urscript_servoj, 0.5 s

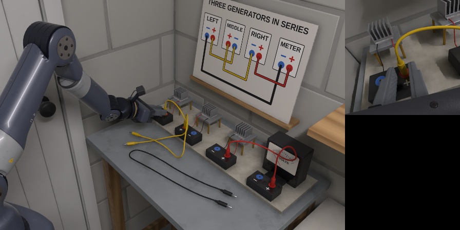R joints 9 58 84 -135 35 -28, 697 -193 66, 75 -53 -39, -58 -82 0, 21. Torso joints 526. Camera -298 -570 760, 79 26 -56, 32 -95 0
servoj([0.1582, 1.0132, 1.4713, -2.3627, 0.6176, -0.4829])
rq_move(207)
set_torso([0.526])

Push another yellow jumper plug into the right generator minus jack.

servoj([0.1152, 0.8096, 1.5525, -1.7423, 0.4497, -0.8038])
rq_move(198)
